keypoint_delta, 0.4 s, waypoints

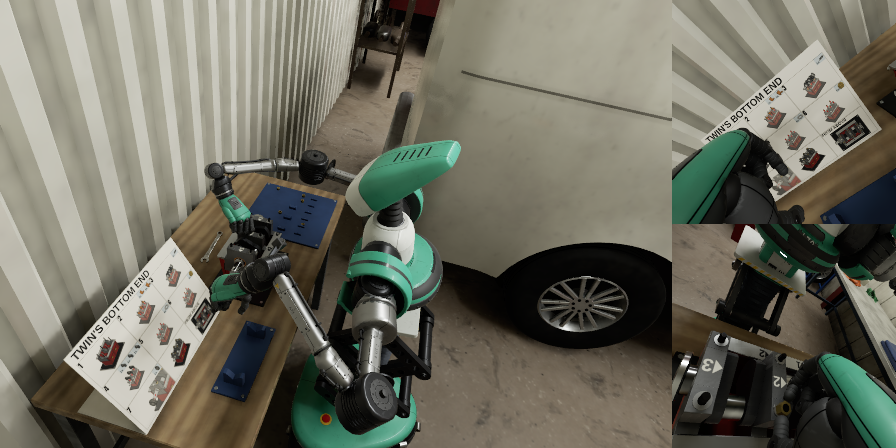R -185 935 1038, -1 100 -1, 81 0 -59, 8, tips 17 31 106, 18 64 108, 7 44 74, -10 40 66, -21 39 59. L -141 831 644, 0 100 -1, 97 -1 -24, 22, tips 15 -21 124, 15 -73 125, 6 -43 74, -10 -40 66, -21 -39 60. Base. Camera 1112, 9 63 77, 99 -14 0

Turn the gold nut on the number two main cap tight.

R500500500505500499498500505t500502500i500497500m500500500l500500499 L501499501t500500500i500500500m500500499r500500500l500500500 B500500500
